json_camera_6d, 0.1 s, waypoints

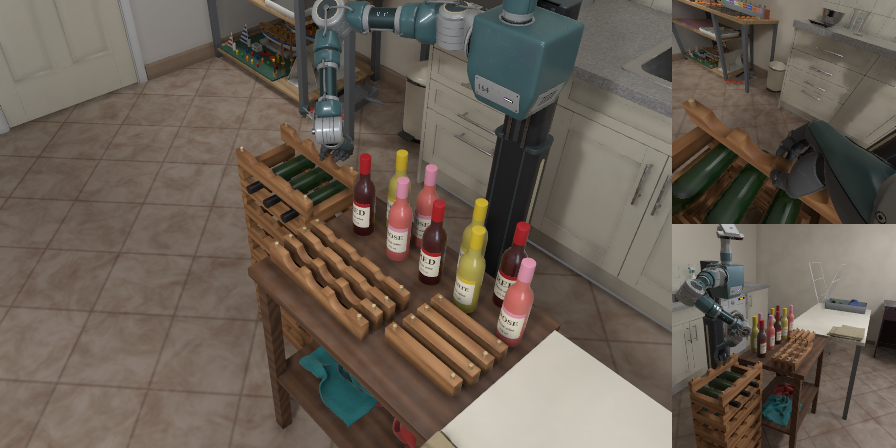R -27 -205 1859, -33 54 78, 62 -50 60, 16, tips 18 31 125, 23 64 125, 4 61 123, -13 57 118, -28 71 109. Base. Camera 1146, -1 -74 -67
{"arm": {"position": [-0.027, -0.205, 1.859], "rotation": [-0.714, -0.680, 0.169, 0.620, -0.501, 0.604], "gripper": 0.016, "thumb": [0.018, 0.031, 0.125], "index": [0.023, 0.064, 0.125], "middle": [0.004, 0.061, 0.123], "ring": [-0.013, 0.057, 0.118], "little": [-0.028, 0.071, 0.109]}, "base": [0.000, 0.000, 0.000]}

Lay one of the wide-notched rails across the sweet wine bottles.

{"arm": {"position": [-0.027, -0.199, 1.865], "rotation": [-0.712, -0.683, 0.164, 0.619, -0.500, 0.606], "gripper": 0.001, "thumb": [0.017, 0.053, 0.117], "index": [0.022, 0.054, 0.122], "middle": [0.005, 0.053, 0.120], "ring": [-0.013, 0.055, 0.118], "little": [-0.027, 0.071, 0.109]}, "base": [0.000, 0.000, 0.000]}
